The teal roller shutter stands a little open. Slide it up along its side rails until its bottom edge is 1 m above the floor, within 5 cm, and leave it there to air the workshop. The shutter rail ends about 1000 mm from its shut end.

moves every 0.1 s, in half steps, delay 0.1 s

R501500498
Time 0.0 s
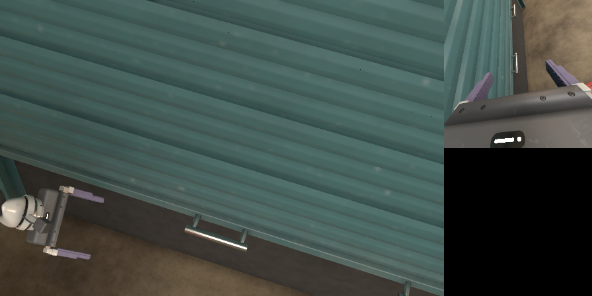C554 R449786400582557510483540410110e369774315

R509512502504498501500
R520530507509496502500
R536554512516492505500
R550576520522488507500
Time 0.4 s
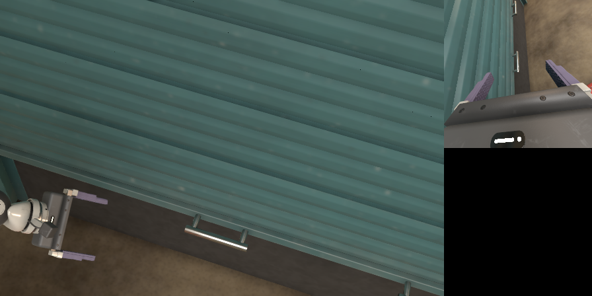C554 R453792401580557517486546412110e369774314

R559590521527486508500
R561594525527486508500
R562592524530486507500
R562590524530486507500
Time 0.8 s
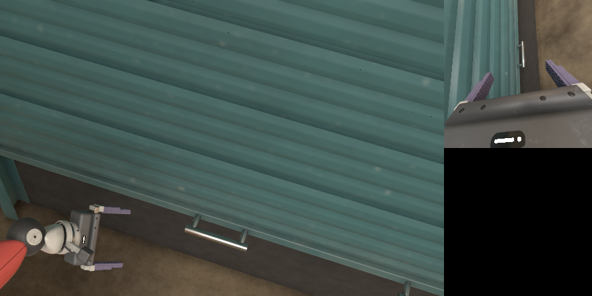C554 R466812407575556536491562422110e372774315

R565588523530484507500
R568588523531484508500
R568586523531484508500
R568584523531486508500
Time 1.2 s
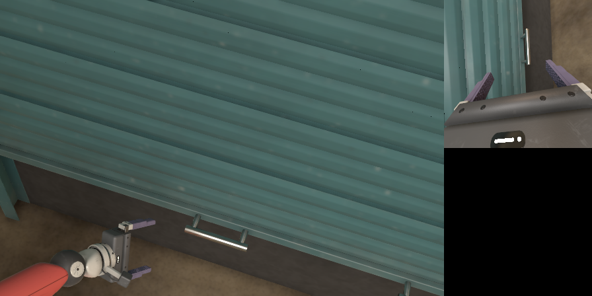C554 R479830412567550556495577437110e380769326

R569582521531486508500
R572582521531484508500
R572580524532484507500
R572574527532486507500
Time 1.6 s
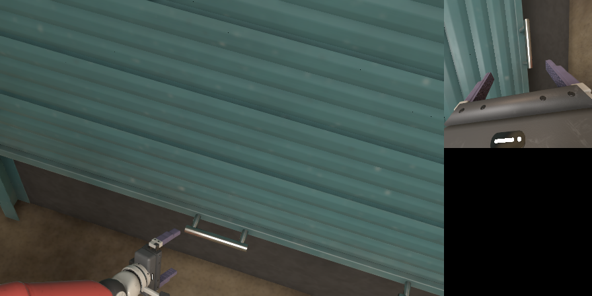C554 R495848417556539573496590456110e403767348

R570568527532486507500
R564564528531486508500
R552550524525488506500
R536532519518492503500
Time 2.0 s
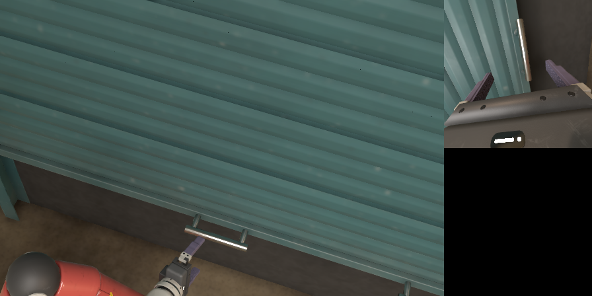C554 R508862423547525585494597475110e430777368

R519516512512496501500
hold
hold
hold
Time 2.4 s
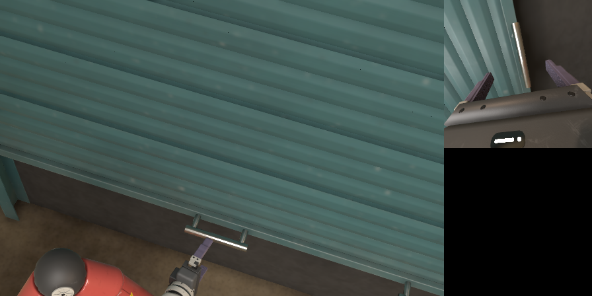C554 R511865425545521587493598480110e435780371

R500498500
R502500504500500500486
R508510519
R514520535500500500477
R522524554
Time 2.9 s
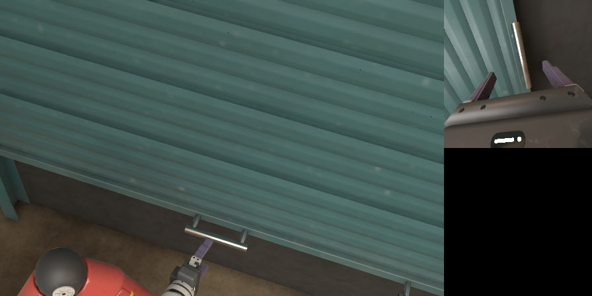C554 R512866428545521587493598480089e437782374

R527526565500500500484
R528522566
R527518558500500500485
R520510540
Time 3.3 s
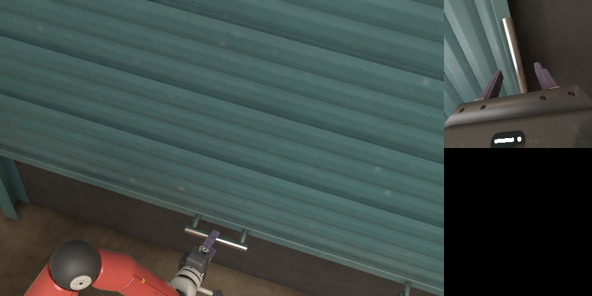C554 R518872441545521587493598480060e442789381

R511504526501500498460
R506500512501500498460
R505500504500500500461
hold
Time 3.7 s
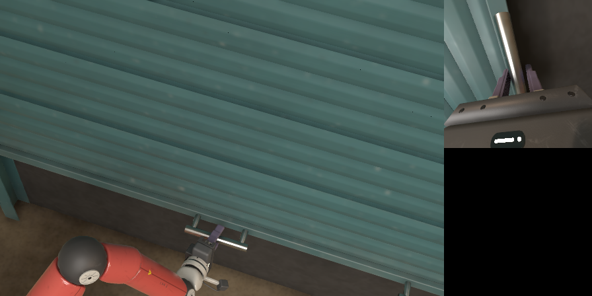C554 R520873446545521587494598480021e443791383

R501500498
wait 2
R501486498
R501466498
R501432498
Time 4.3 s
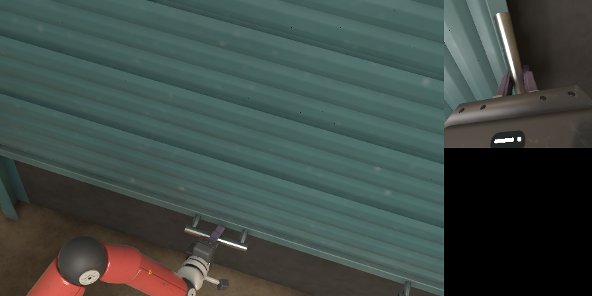C554 R520872446545521587493598479022e442790382

R501400498503500500500
R501380498
R501370498504500498500
R501370498
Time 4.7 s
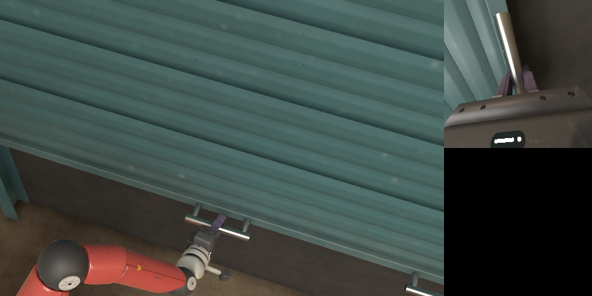C554 R520851446544521587493598480021e432780374

R501372498504502498500
R501378498
R501378498504500498500
R501378498
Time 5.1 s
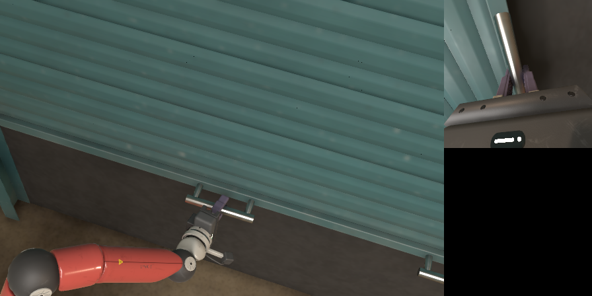C554 R520826446545520587494598481021e422773365

R501376498504500498500
R501376498
R501378498506500499500
R501378498
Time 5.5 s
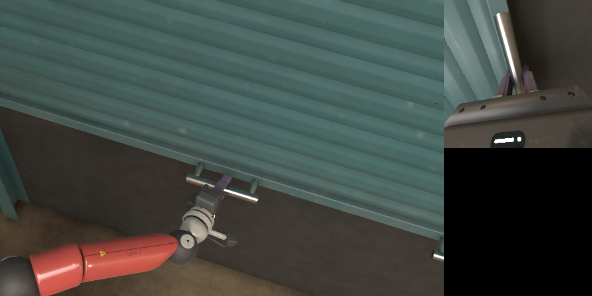C554 R520801446545519587494598482022e416770360

R501380498504500498500
R501378498
R501378498504502498500
R501378498
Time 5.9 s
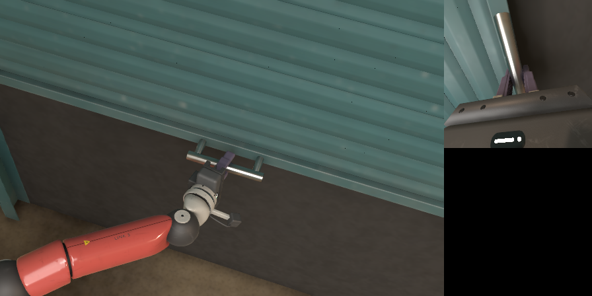C554 R520776446545518588494598483022e415770359

R501378498506500499500
R501380498
R501382498504500498500
R501390498504502498500
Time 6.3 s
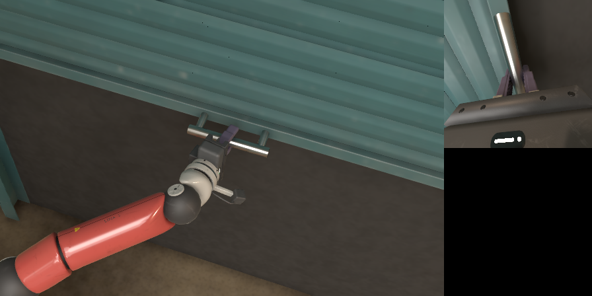C554 R520752446545517588495599484022e419771362

R503400500
R503426500504500498500
R501452498
R501478498
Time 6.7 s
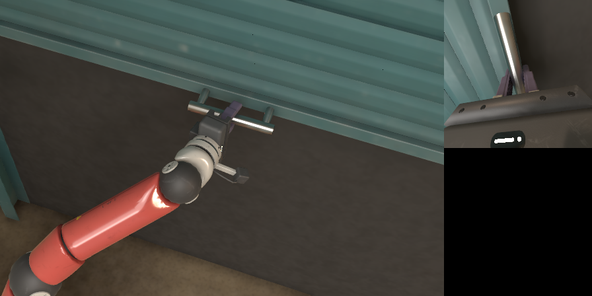C554 R520736446545516588495599485022e427775367

hold
hold
hold
R501500498503500500528
R501500496503500500536
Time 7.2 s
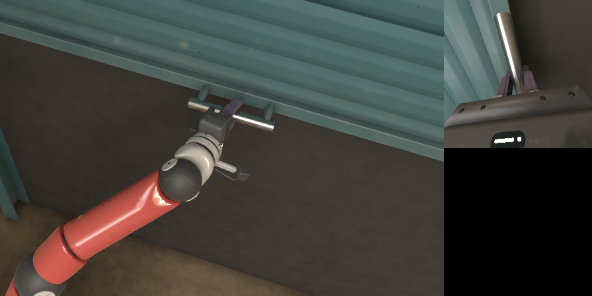C554 R520735446545515588495599486025e428776367

R497500490
R493496480501500498532
R479492457
R469488434500500500540
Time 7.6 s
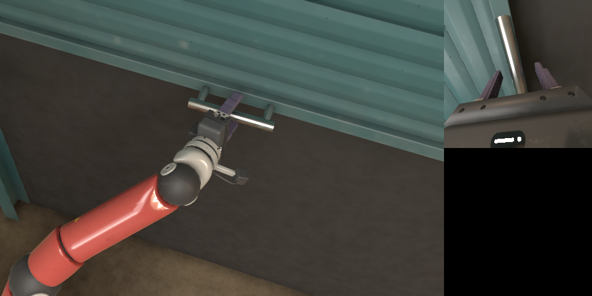C554 R519735442545514588496599486072e423773363

R459484415500500500538
R458486406
R461486416
R471490436
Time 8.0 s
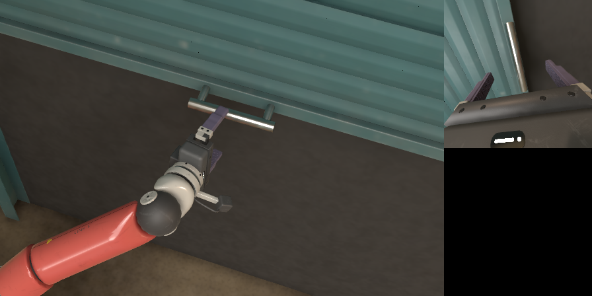C554 R510732424545513588496599487110e411768353

R486494465
R495496486
hold
hold
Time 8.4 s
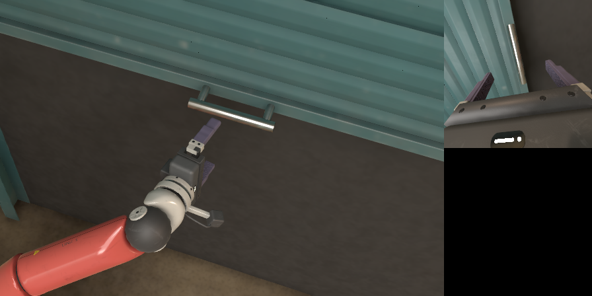C554 R508731420545514588496599486110e409768351

hold
hold
hold
R498496496
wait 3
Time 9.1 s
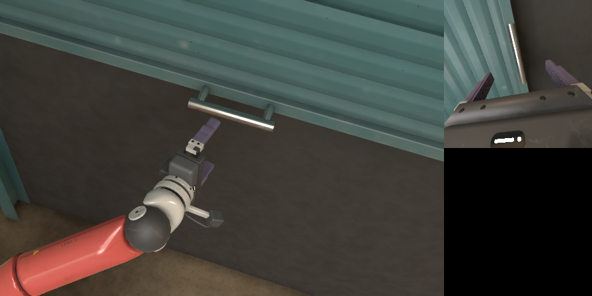C554 R508731419545514588496599486110e409768351

hold
hold
hold
hold
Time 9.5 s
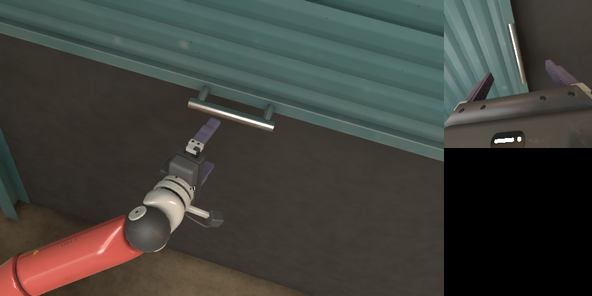C554 R508731419545514588496599486110e409768351

hold
hold
hold
hold
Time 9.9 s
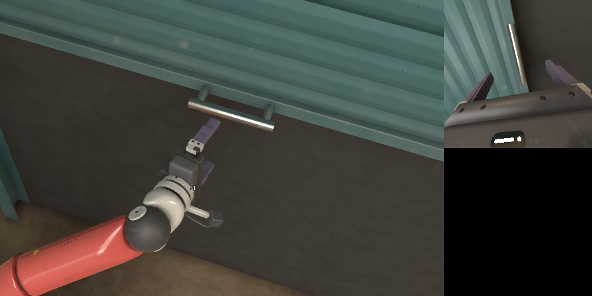C554 R508731419545514588496599486110e409768351

done
